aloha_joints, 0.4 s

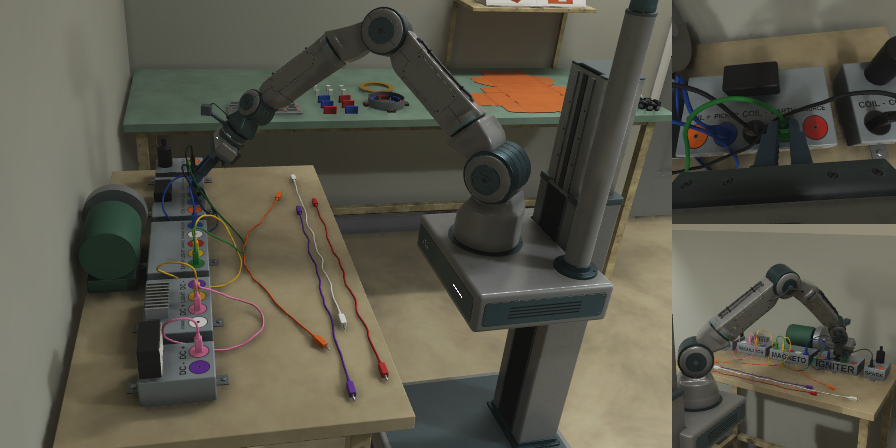R joints 50 45 22 89 27 15 -61, 674 -328 880, 65 -2 -76, -3 -100 0, 11. Torso joints 458. Base. Camera 715 1209 1580, -22 -85 -48, -97 22 5
[0.865, 0.793, 0.390, 1.558, 0.476, 0.270, -1.065, 0.10, 0.458, 0.000, 0.000, 0.000]

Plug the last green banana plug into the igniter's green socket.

[0.856, 0.821, 0.384, 1.549, 0.471, 0.263, -1.064, 0.00, 0.458, 0.000, 0.000, 0.000]
